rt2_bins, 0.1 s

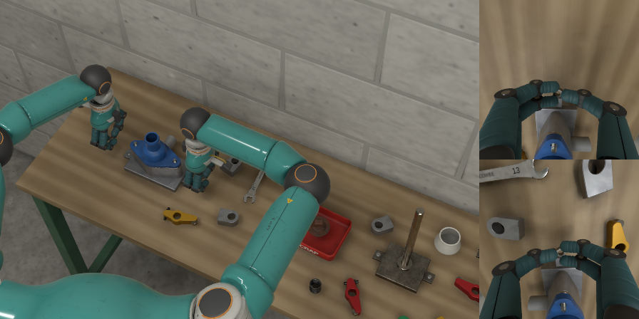R 538 -122 39, 1 1 -100, -92 40 0, 2, tips 0 -11 129, 12 9 130, -12 8 130. L 641 123 39, 0 0 -100, 92 -38 0, 2, tips 0 11 129, 12 -8 131, -12 -8 130. Base. Camera -470 -370 1677, 55 9 -83, 10 -99 -4

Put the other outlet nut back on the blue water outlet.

0 129 129 136 128 128 131 255 128 128 128 128 128 128 128 128 128 127 126 136 128 128 131 255 128 128 128 128 128 128 128 128 128 128 128 128
